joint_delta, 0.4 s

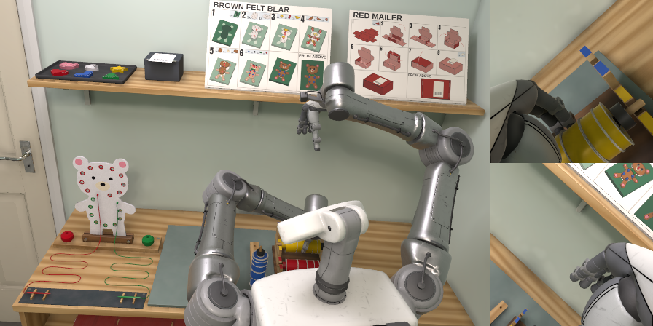R joints 123 59 -62 108 99 -102 78, 533 -91 582, 0 0 -100, 100 0 0, 104, tips 9 -10 133, 25 112 135, 6 113 135, -11 113 131. L joints 102 14 -99 92 69 -68 96, 616 -168 110, -12 11 -99, -98 16 14, 46, tips 13 -19 134, 26 -80 135, 7 -82 135, -11 -47 60. Torso joints 653. Base. Camera -527 322 1058, 87 -19 -46, -18 -98 7

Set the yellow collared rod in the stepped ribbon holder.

Rt500500500m500500500 L487493493494486505506502t500501500i500499500m501499500r500500500 B500500500
